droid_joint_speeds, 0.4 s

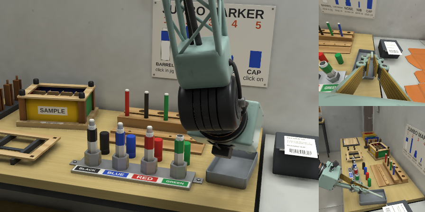R joints 48 50 116 -47 -47 12, 770 -556 104, 83 -13 -54, -15 -99 1, 11. Torso joints 144. Camera -163 -594 508, 92 23 -33, 25 -97 2

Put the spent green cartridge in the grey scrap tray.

[0.02, 0.14, -0.02, 0.06, -0.17, -0.12, 0.96, 0.000]
